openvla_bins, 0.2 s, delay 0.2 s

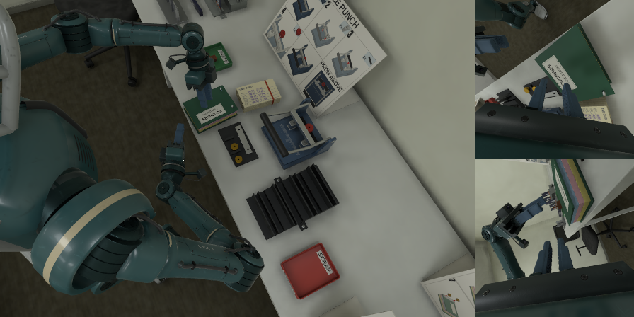R -178 -91 948, 6 -89 45, -14 44 89, 12. L -100 -187 979, 11 69 72, 35 -70 62, 29. Base. Camera 1745, 5 -38 -93

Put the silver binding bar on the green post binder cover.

128 128 128 128 128 128 28 128 128 128 128 128 128 67 139 115 117
